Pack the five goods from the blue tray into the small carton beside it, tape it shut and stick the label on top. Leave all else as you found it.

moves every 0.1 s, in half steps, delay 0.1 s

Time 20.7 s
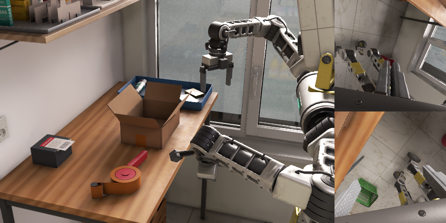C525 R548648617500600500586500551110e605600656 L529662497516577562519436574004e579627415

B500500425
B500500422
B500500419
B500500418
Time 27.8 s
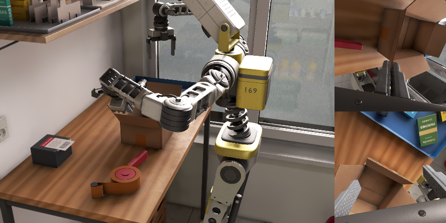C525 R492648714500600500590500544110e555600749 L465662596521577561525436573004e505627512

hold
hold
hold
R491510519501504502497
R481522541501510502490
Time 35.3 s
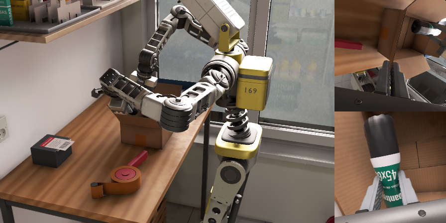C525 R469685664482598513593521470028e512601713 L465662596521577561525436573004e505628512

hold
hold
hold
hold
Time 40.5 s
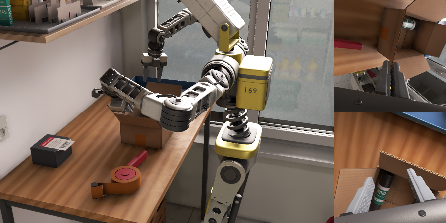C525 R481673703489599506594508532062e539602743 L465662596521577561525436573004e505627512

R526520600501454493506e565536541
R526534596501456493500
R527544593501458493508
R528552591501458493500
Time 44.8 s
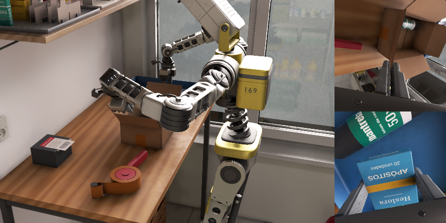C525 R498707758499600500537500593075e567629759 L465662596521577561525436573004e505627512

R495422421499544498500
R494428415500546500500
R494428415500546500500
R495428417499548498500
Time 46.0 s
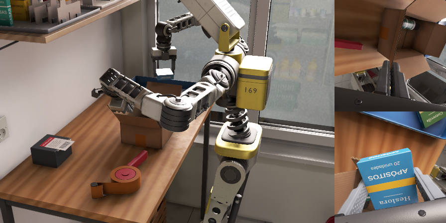C525 R495668701500600501599500516075e550607751 L465662596521577561525436573004e505627512

R492552405498546501500e425490455
R492568416498544501500e424504453
R494572424498540501500e427510452
R497562440498532501500
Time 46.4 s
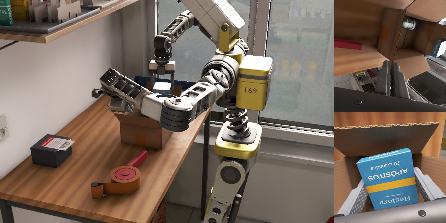C525 R493680681500600500599500484075e533604741 L465662596521577561525436573004e505627512

R498544457498524501500
R498524477500514500500
hold
hold
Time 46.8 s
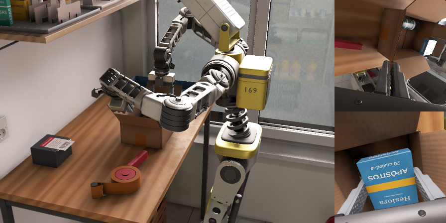C525 R493688673500600500595500469075e523607734 L465662596521577561525436573004e505627512

hold
hold
R498520501
R498544501
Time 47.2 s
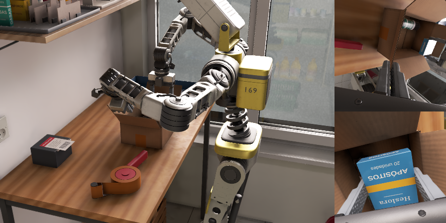C525 R493688673500600500595500469075e523607734 L465662596521577561525436573004e505627512

R500572500
R500590500
R500594500e475548489
R500586500e479542488
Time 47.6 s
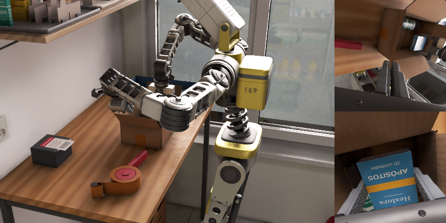C525 R493704674500600500595500469075e519614732 L465662596521577561525436573004e505627512

R500566500
R502544499498500501510
R500520500
R500506500500500500500
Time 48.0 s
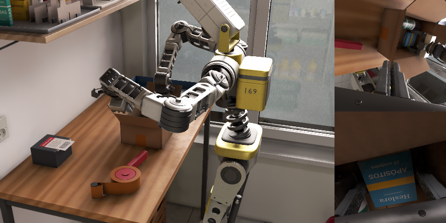C525 R493717673500600500595500469085e516622730 L465662596521577561525436573004e505628512

hold
hold
R500476500
R500450500
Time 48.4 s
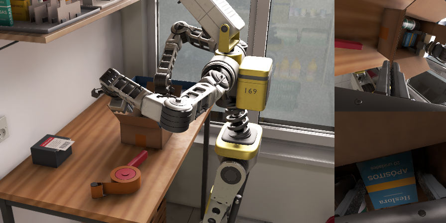C525 R493717673500600500595500469085e515623730 L465662596521577561525436573004e505628512

R500422500
R501404502
R505396511500496500500e537438518
R513400523500492500500
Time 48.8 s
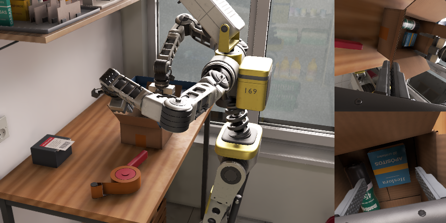C525 R493699674500600500595500470085e520615733 L465662596521577561525436573004e505628512

R522410543500486500500
R530422561500480500500
R534430575502474499500
R538438579501472497500
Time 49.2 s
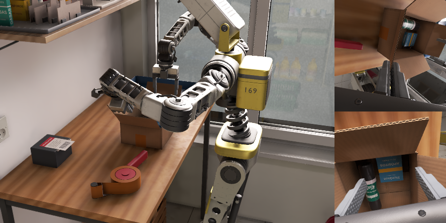C525 R498680684499600500598501481085e533605741 L465662596521577561525436573004e505627512

R540454583499470498500
R543474590500470500503e605524547
R545502594502468499500
R541528591502470499500
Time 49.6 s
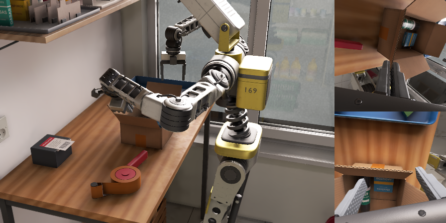C525 R507672702499600499600501503088e555608753 L465662596521577561525436573004e505627512

R540550587502472499500
R538562584502472499500
R538564579502472499500
R537564577502474499500
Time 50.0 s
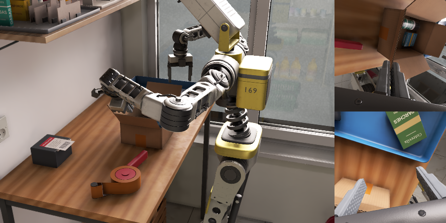C525 R515683721500600499597500525088e575621758 L465662596521577561525436573004e505627512

R537564577500474500503
R537562576500474500500
R529550564502478499500
R521536546502484499500
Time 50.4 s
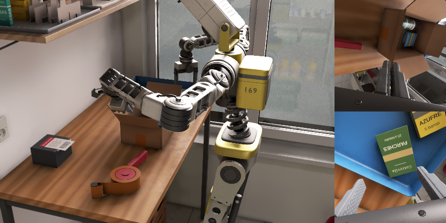C525 R523696737500600499591500542091e591632757 L465662596521577561525436573004e505627512

R511518524
R503506507
hold
hold
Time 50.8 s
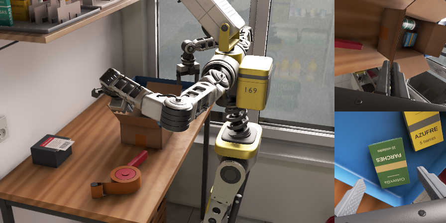C525 R525699741500600500588500547091e595634756 L465662596521577561525436573004e505627512

R500520500
R499544498
R501564497
R499572498
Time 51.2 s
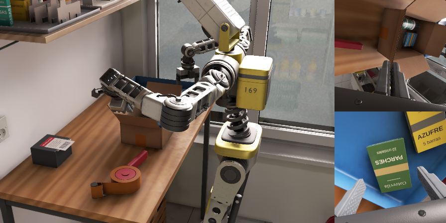C525 R525706741500600500588500547091e594634756 L465662596521577561525436573004e505627512

R499564498
R500548500
R500524500
R500508500
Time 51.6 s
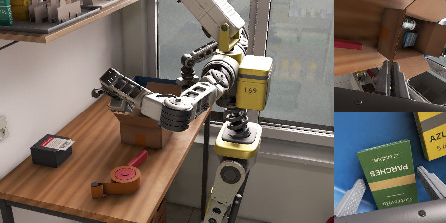C525 R525718741500600500588500547091e589633757 L465662596521577561525436573004e505627512

hold
R502500499500500500496
hold
R500498500500500500496
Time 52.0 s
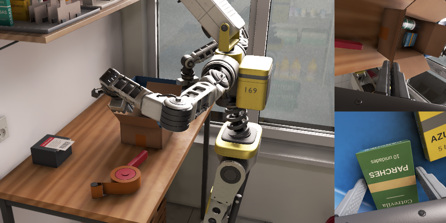C525 R525718741500600500588500547087e588633758 L465662596521577561525436573004e505627512

hold
R500500500500500500496
hold
R500500500500500500496
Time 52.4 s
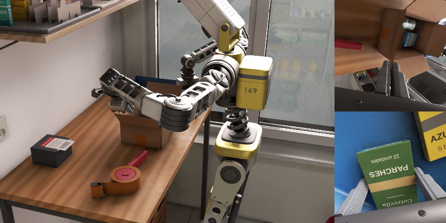C525 R525718741500600500588500547079e589633758 L465662596521577561525436573004e505627512

R500500500
R500500500500500500496
hold
R500500500500500500496
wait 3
R500478500500500500506
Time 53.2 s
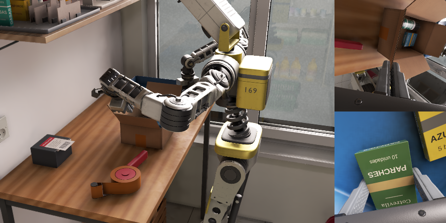C525 R525718741500600500588500547073e589633758 L465662596521577561525436573004e505627512

R500452500
R499424498
R496406491500502500500
R488404473500508500500
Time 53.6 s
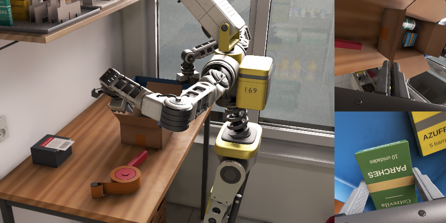C525 R525709741500600500588500547072e593633757 L465662596521577561525436573004e505627512

R479410454500516500500
R473418440500520500500
R472422434499520498500
R471424432499520498500
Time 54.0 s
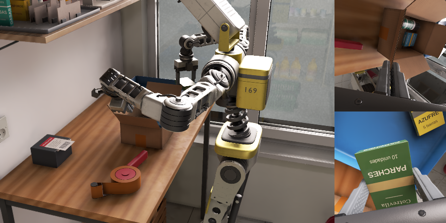C525 R521689732499600500593501538072e589631757 L465662596521577561525436573004e505627512

R470426430500520500500
R469432426500522500500
R466442421498522501500
R460458413498522501500
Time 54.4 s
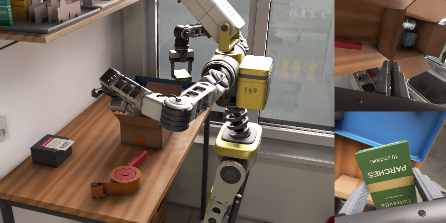C525 R515674717500600501597500523072e574622758 L465662596521577561525436573004e505627512

R460476406498522501500
R458492403500522500500
R458504403500522500500e393462454
R458516403498522501500e399470447
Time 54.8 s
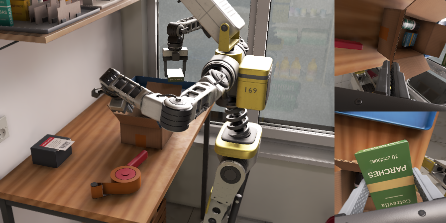C525 R507667698500600501600500507072e552612753 L465662596521577561525436573004e505627512

R460526406498522501500e405480442
R460536408498520501500e407492437
R459542411498520501500e412502432
R459544411498520501500e419506427
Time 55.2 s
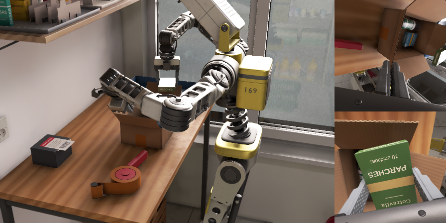C525 R498672677500600500600500492072e531607740 L465662596521577561525436573004e505627512

R460544413498518501500
R460544413499518503500
R462544416501518502500
R469536431500516500500
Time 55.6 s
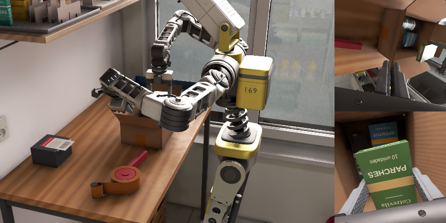C525 R490682658500600500598500478072e514609724 L465662596521577561525436573004e505627512

R475526450498512501500
R487514475
hold
R498500501
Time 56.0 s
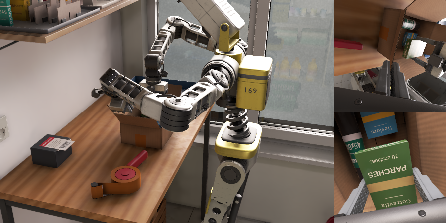C525 R485688647500600500595500470072e507613713 L465662596521577561525436573004e505627512

hold
R498502501
R500520500
R500544500
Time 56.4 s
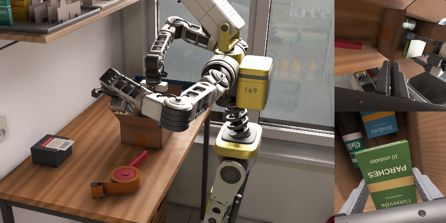C525 R485688647500600500595500470072e507613713 L465662596521577561525436573004e505627512

R500570500
R499590503
R500594500e487546486
R500586500
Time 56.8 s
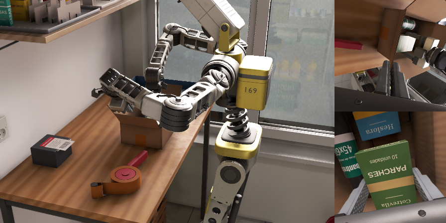C525 R485704647500600500595500470072e505621711 L465662596521577561525436573004e505627512

R500566500
R500544500500500500510
R500520500
R500506500
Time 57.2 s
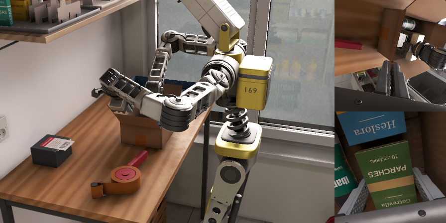C525 R485717647500600500595500470083e503629709 L465662596521577561525436573004e505627512

hold
hold
hold
R500476500
R500448500
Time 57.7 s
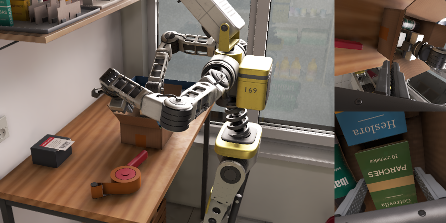C525 R485717647500600500595500470082e503629709 L465662596521577561525436573004e505627512

R500420500
R502404504
R507398515500496500500
R515404533500492500500
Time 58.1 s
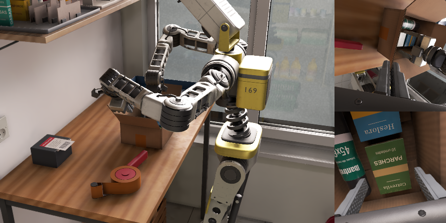C525 R485702647500600500595500470082e505621711 L465662596521577561525436573004e505627512

R526426558500488500500
R535446581502482499500e554466576
R538458593502480499500e567474584
R539462596500478500500e577480583
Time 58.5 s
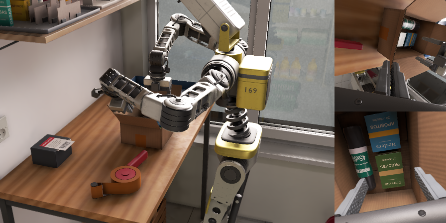C525 R490685658500600500598500478082e514611724 L465662596521577561525436573004e505627512

R540464594500478500500
R541464595501480497500
R539466596501480497500
R539468596502478499500
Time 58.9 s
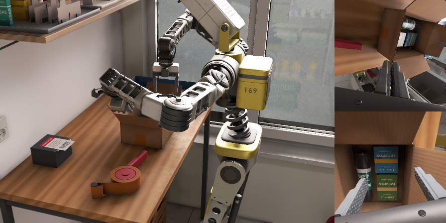C525 R498677679499600500600501494082e532609742 L465662596521577561525436573004e505627512

R542478597502478499500
R541490600500478500500
R541506600500478500500e610538538
R541520600502478499500e607542528
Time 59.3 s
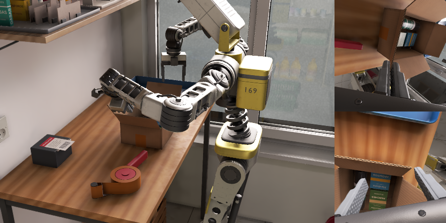C525 R507672699499600499599501510082e555614754 L465662596521577561525436573004e505627512

R539532596502478499500e600550518
R539540596502478499500e598550508
R539544595502478499500
R539544595502478499500
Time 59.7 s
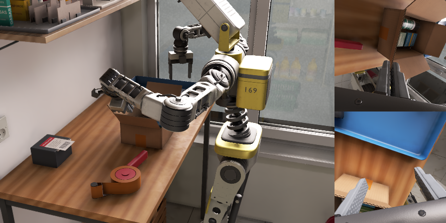C525 R516678720499600499597501526082e577624759 L465662596521577561525436573004e505627512

R540542594502478499500
R540542594502478499497
R538542593502480499500
R538542593500480500500
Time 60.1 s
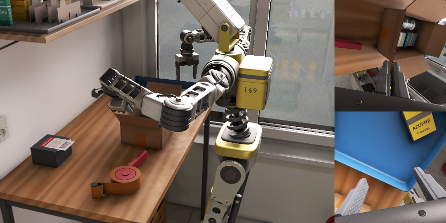C525 R524687740500600500591500541079e595633756 L465662596521577561525436573004e505627512

R538542593500478500500
R537542591502478499500
R531534574502482499500e519514489
R522524554503488501500
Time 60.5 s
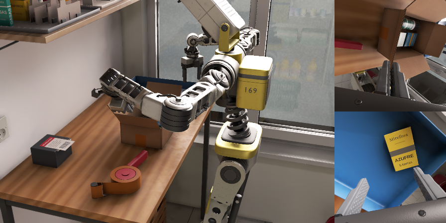C525 R532696760500600499584500555079e604636753 L465662596521577561525436573004e505627512

R511512528501494502500
hold
hold
hold
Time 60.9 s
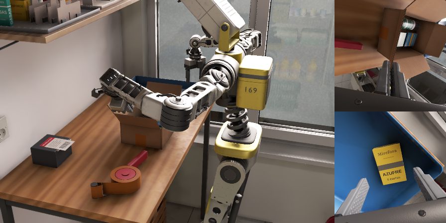C525 R535700767500600500580501559079e606638752 L465662596521577561525436573004e505627512

hold
hold
R499520498
R499544498
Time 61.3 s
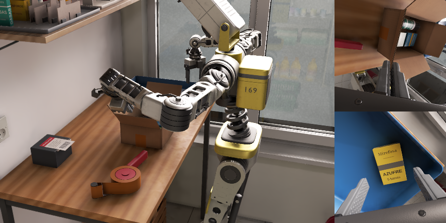C525 R535700767499600500581501559079e606638752 L465662596521577561525436573004e505627512

R501564497
R501572497
R501564497
R500548500
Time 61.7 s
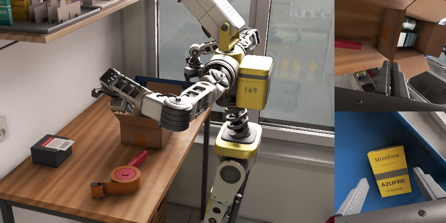C525 R535713766500600500581500559079e603636753 L465662596521577561525436573004e505627512

R500526500
hold
hold
R500498500500500500496
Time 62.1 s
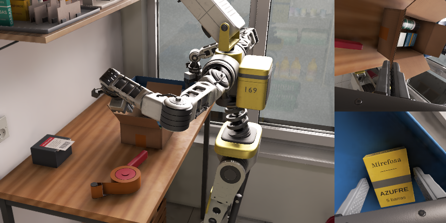C525 R535718766500600500581500559079e601636754 L465662596521577561525436573004e505627512

hold
R500500500500500500496
hold
R500500500500500500496
